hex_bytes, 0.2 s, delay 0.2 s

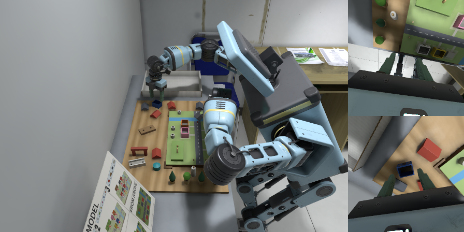R -105 881 1347, 0 100 0, 81 0 -59, 60. L 170 791 891, 0 100 0, 3 0 100, 55. Base. Camera 952, -1 60 80, 100 1 0

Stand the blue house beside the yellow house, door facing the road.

8007FF89B8007FF7D67438008008008008008007FE800800800
